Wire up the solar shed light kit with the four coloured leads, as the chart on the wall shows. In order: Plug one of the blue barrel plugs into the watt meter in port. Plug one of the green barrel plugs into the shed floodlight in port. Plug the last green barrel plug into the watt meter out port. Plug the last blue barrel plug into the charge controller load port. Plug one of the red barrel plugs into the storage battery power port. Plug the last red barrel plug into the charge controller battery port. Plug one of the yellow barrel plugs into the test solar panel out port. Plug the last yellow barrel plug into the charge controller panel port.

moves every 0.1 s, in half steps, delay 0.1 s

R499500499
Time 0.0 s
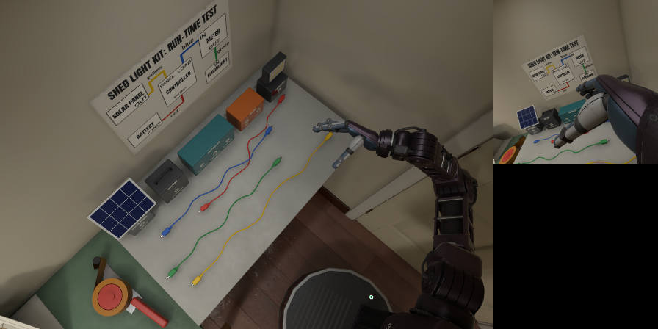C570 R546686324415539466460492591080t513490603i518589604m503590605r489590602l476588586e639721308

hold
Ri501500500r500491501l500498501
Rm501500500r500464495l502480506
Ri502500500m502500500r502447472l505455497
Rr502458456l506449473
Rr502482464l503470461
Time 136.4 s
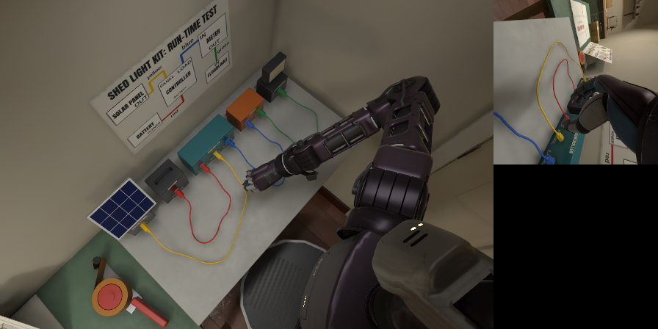C570 R504736320457582538433500426039t512513605i520565606m506566605r492534555l482533550e589663341

hold
hold
hold
R497500498
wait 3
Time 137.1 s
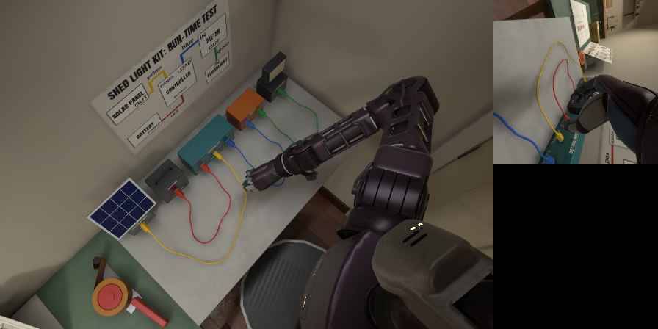C570 R504736320457582538433500426039t512513605i520565606m506566605r492534555l482533550e589663341

hold
hold
hold
hold
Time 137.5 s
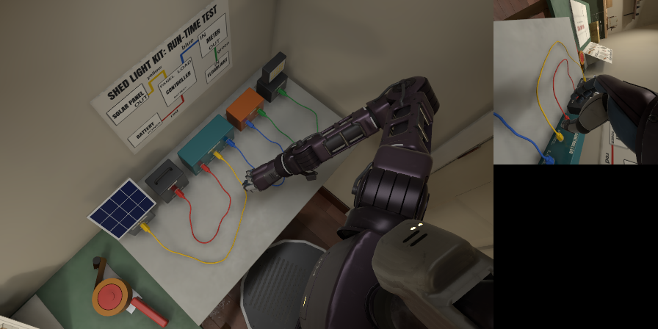C570 R504736320457582538433500426039t512513605i520565606m506566605r492534555l482533550e589663341

hold
hold
hold
hold
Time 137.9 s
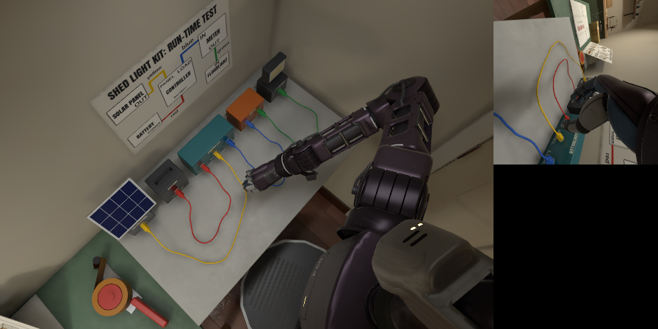C570 R504736320457582538433500426039t512513605i520565606m506566605r492534555l482533550e589663341

done
